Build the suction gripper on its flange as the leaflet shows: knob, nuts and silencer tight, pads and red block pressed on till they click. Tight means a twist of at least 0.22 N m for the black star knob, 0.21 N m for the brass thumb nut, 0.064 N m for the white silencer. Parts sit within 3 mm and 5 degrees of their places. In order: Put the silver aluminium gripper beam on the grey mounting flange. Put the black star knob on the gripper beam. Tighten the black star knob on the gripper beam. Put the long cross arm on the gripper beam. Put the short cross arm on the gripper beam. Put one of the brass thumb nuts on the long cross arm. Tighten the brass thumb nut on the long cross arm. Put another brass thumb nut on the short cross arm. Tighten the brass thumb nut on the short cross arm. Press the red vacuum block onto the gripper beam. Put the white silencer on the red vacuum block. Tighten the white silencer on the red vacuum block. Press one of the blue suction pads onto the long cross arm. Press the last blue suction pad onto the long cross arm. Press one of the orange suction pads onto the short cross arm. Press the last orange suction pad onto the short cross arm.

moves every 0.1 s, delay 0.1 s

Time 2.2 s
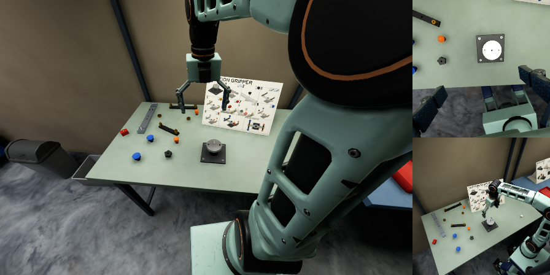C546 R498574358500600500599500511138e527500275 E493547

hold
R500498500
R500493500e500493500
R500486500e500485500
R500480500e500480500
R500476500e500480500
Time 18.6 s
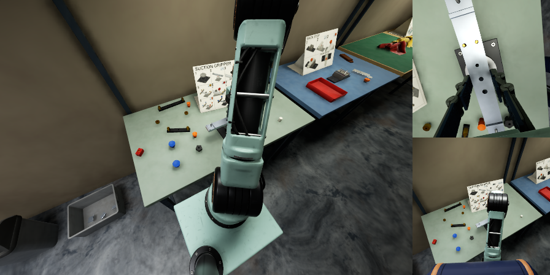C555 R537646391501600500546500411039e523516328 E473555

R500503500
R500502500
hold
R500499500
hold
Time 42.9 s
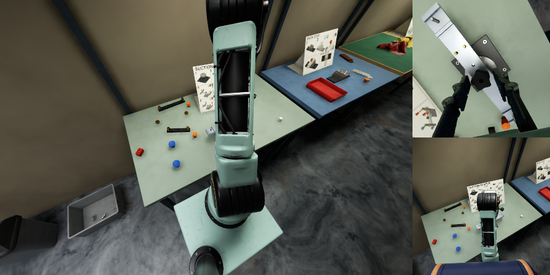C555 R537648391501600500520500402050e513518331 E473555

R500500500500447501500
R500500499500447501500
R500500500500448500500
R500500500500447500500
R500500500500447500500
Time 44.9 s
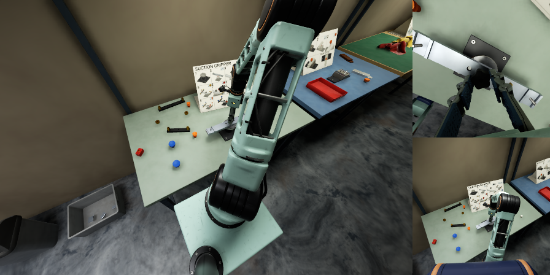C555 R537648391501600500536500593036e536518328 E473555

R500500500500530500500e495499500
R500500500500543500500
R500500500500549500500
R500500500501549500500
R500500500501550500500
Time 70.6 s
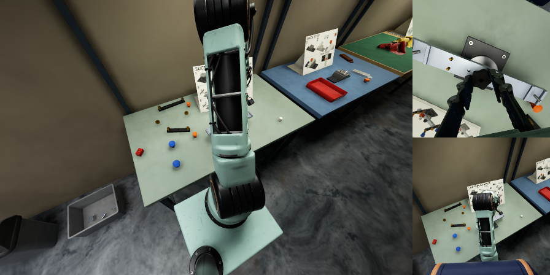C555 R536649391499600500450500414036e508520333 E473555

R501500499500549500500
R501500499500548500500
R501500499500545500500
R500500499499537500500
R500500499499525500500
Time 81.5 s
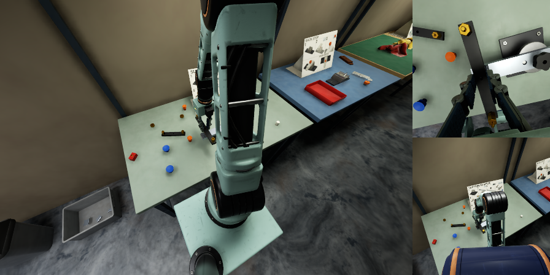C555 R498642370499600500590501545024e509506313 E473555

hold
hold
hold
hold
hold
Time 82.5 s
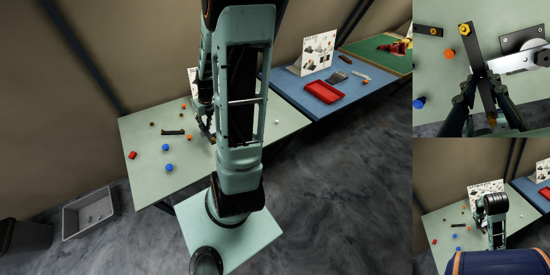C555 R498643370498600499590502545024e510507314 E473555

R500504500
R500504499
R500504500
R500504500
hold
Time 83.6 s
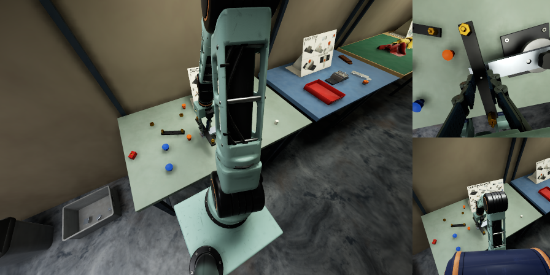C555 R498647370498600499589503545024e510509317 E473555

R500508500
R500507500
R500505500
hold
R500501500
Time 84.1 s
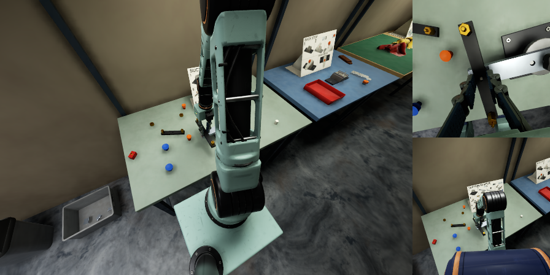C555 R498651370498600499589503545024e509510320 E473555

hold
hold
R500501500500500500515
hold
hold
hold
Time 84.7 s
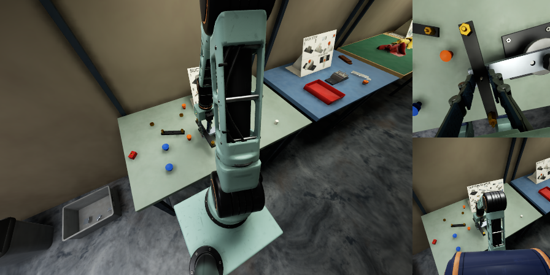C555 R498651370498600499589502545037e509510320 E473555

hold
hold
R500499500
R500495500
R497487501500498500500
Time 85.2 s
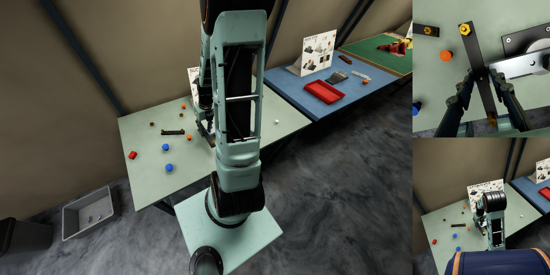C555 R498650370498600499589502545039e509510320 E473555

R491478503500494500500
R483475505500488500500
R475480507500482500500
R465486511501476500505
R456494514501473499500
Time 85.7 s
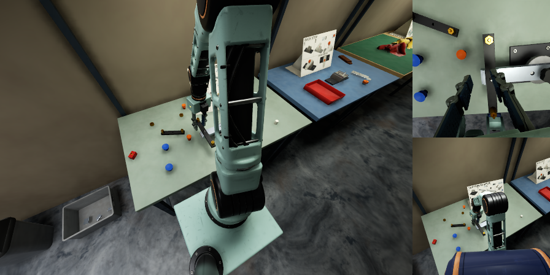C555 R489639373498600499578502563040e509507314 E473555

R450503515501471499500
R449512516501471500500
R450521515501472500500
R452529515501472500500
R457533513501473500500
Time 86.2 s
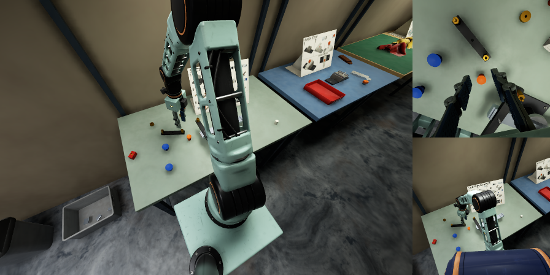C555 R464644380500600500538500593044e499515325 E473555

R464532511501476500500
R473526508501482501500
R484517505501489501500
R492509503501494501500
hold
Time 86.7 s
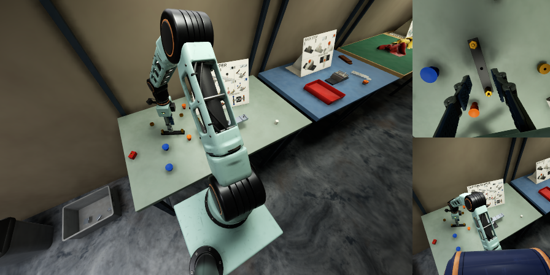C555 R447659386501600500498500600044e489530337 E473555

hold
hold
hold
R500503500
R500507500
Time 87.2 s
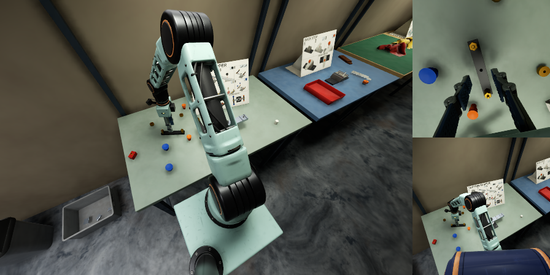C555 R446659386500600501498499600044e489530337 E473555

R500512500
R500516500
R500518500
R500519500
R500515500
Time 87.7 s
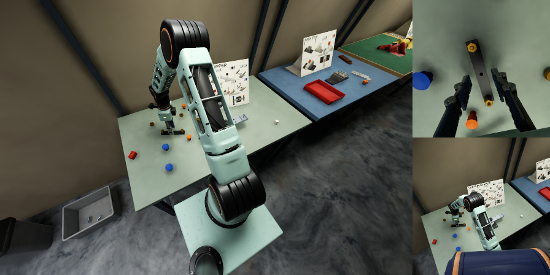C555 R446667386501600500498500600044e487534340 E473555

R500511500500499500500
R500506500
R500503500
hold
R500501500
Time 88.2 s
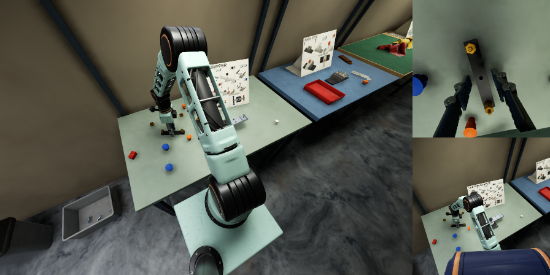C555 R446672386501600500497500600044e486537342 E473555

R500500500500500500460
R500500500500500500460
R500500500500500500460
R500500500500500500461
hold
hold
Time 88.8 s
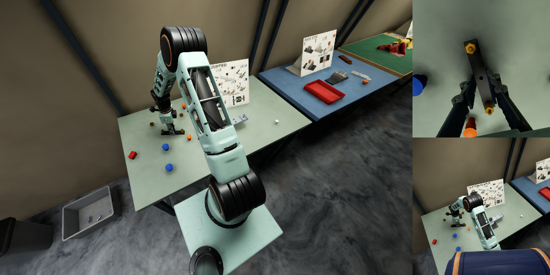C555 R446672386501600500497500600024e486537342 E473555

hold
hold
R500496500
R500490500
R502479499500501500500
R506470498500503500500
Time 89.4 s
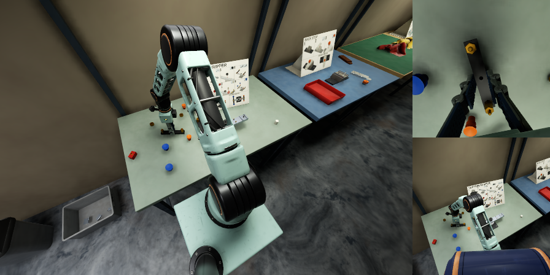C555 R446671386501600501497500600024e487536341 E473555

R515463498500505500500
R525459498500508500500
R536457499500511500500
R546458500499514499500
R552462503499515499500
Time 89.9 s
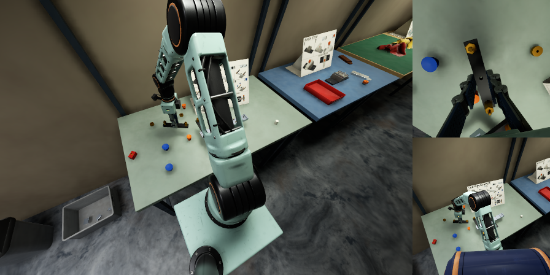C555 R457650385500600502509498600024e496521331 E473555

R555467505499515500500
R556478506499515500500
R556487507499516499500
R555494508500516499500
R554498508500515500500
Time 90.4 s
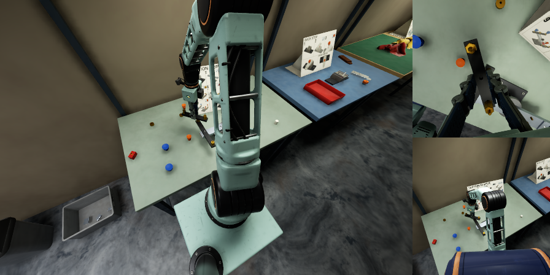C555 R487635388500600500538500593024e510511322 E473555

R555499509500515500500
R554499510500515499500
R555500510500515499500
R555500510500515499500
R554500510500515499500
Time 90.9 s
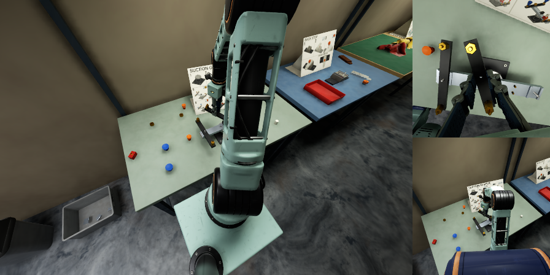C555 R517634393500600500563500578024e520512323 E473555

R554500511500515499500
R553500511501515500500
R550503510501514500500
R543510508501513499500
R534516507500511499500
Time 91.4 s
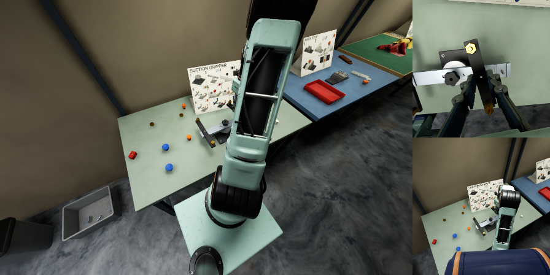C555 R547635398500600500582500557024e530516328 E473555

R523515505500508499500
R513511503501505500500
R506505501
hold
hold
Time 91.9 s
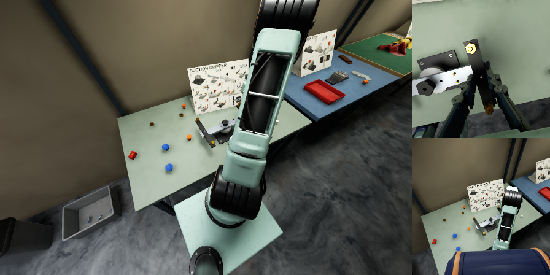C555 R558642401500600501589499545024e535521332 E473555

hold
hold
R500500500
R499501500
R499503500
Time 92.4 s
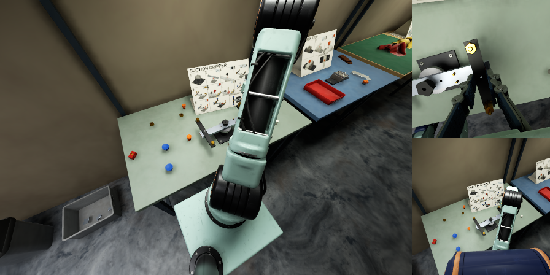C555 R558642401501600501589499545024e535521332 E473555

R499504499
R500504499
R500504500
R500504500
R500504500
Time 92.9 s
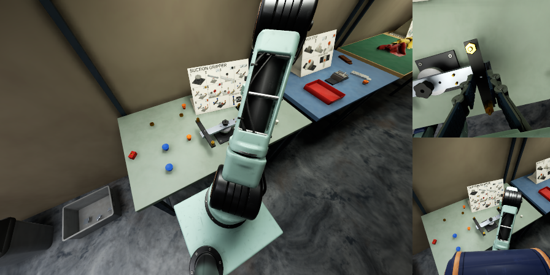C555 R558644401501600501589499545024e535522333 E473555

R500503500
R500502500
hold
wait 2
R500500500
R500502500
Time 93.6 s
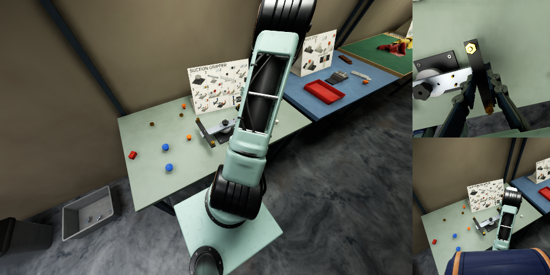C555 R558646401501600501589499545024e535523334 E473555

R500505500
R500506500
R500507500
R500507500
R500505500
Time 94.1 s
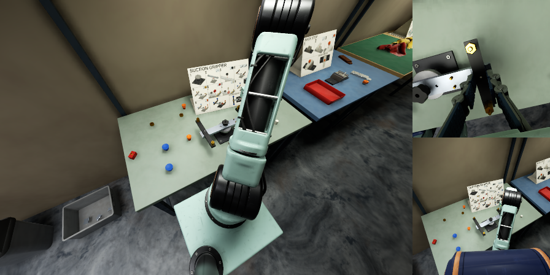C555 R558649401501600501589499545024e536524335 E473555

R500503499
hold
hold
R499501500499500500515
hold
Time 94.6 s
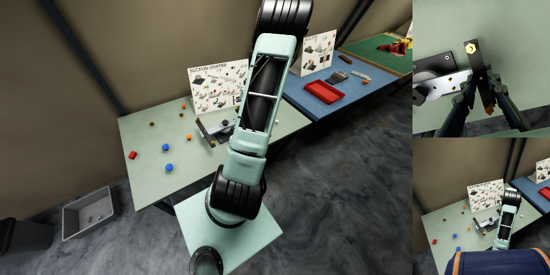C555 R558650401501600501589499545024e536525336 E473555

R500500500500500500500
hold
R500498500
R499494500
R496487500
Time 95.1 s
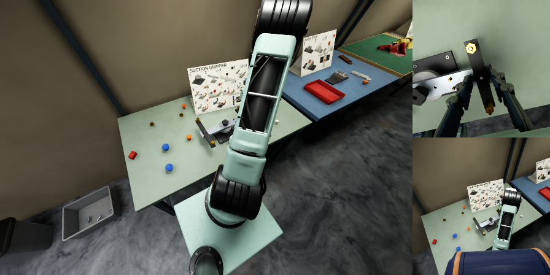C555 R558650401501600500589499545039e536525336 E473555

R492479500
R483476500500499500500
R473479500
R463486501500498500500
R455493501
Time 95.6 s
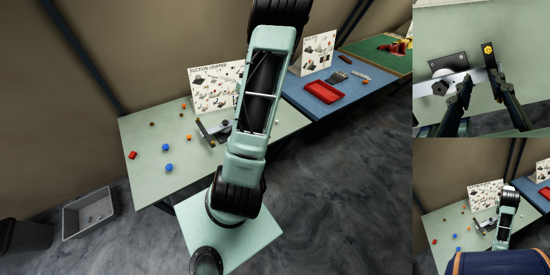C555 R548639401501600501589499546039e531519331 E473555

R450498501499498500500
R447500501500497500500
R446500501500498500508
R447499501500498500500
R447500501500498501500
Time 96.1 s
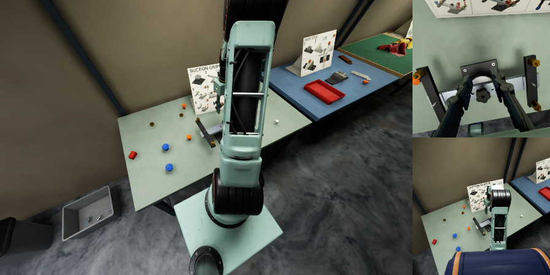C555 R520638401501600501587499550041e519517330 E473555

R446500501500498501500
R446500501500498500500
R446500501500498500500
R447500501500498500500
R446500501500498501500
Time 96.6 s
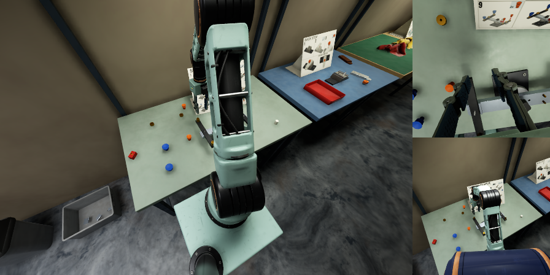C555 R493638402501600501585499553047e506518330 E473555

R446501501500498501500
R446500501500497500500
R446500501
R447500501500498501500
R447501501500498501500
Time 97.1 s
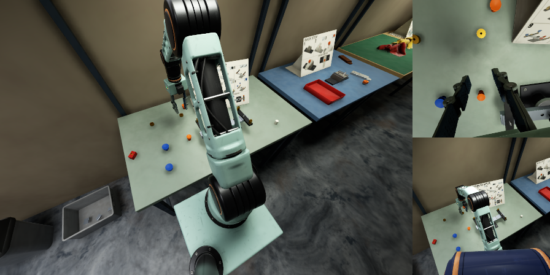C555 R460638402501600500582499557047e493524333 E473555

R446501501500498501500
R445506501500498500500
R446512501501498500500
R448521501501497501500
R449530501
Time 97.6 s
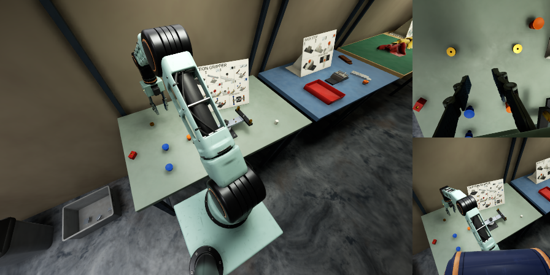C555 R430641403501600500580499560047e478536336 E473555

R454534501500498501500
R462533501
R473525501501499501500
R483517501501499501500
R491509501
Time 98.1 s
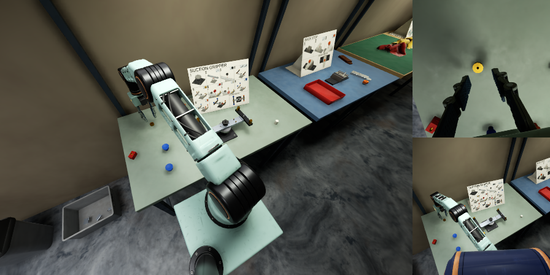C555 R410657403501600500578499562047e464558340 E473555

hold
hold
hold
hold
hold
R500500501
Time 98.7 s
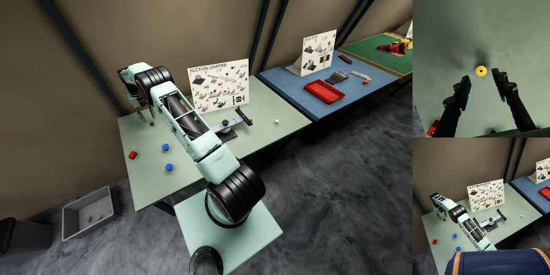C555 R408659403500600500578499563047e463561340 E473555

hold
hold
hold
R500503500
R500507500
R500513500
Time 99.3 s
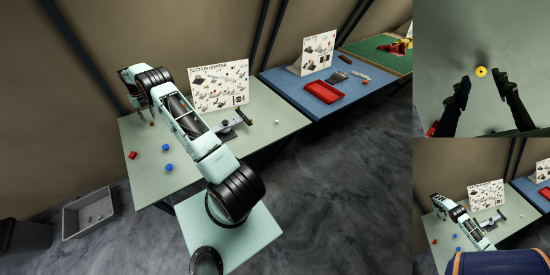C555 R408660403500600500578500563047e463561340 E473555

R500517500
R500520500
R500519500
R500516500
R500511500
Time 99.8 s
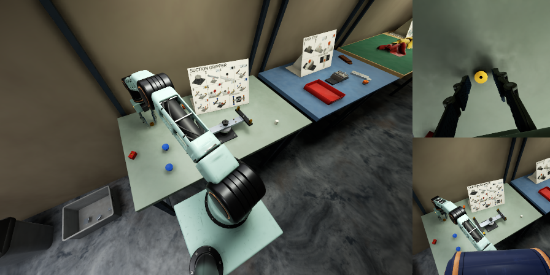C555 R408669403501600500578499563047e462567341 E473555

R500506500
R500503500
hold
R500501500
R500500500500499500460
R500500500500499500460
